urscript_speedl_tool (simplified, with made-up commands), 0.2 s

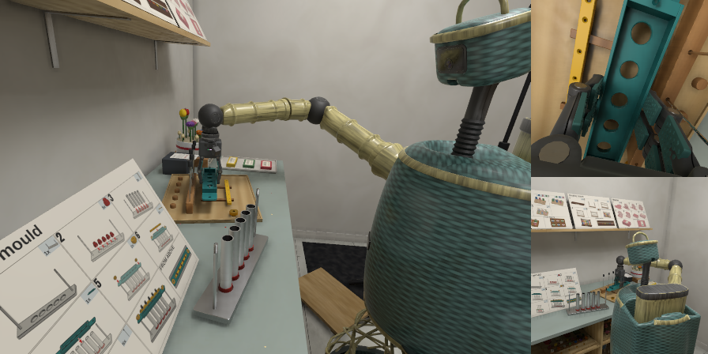R -181 396 1017, 0 100 0, -98 0 -18, 50. Base. Camera 474, 3 35 94, 100 -8 0

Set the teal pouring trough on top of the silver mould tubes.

speedl(in_tool([0.032, -0.011, -0.070, 0.00, 0.00, 0.04]), a=5)
rq_move(161)
set_base([0.000, 0.000, 0.00])
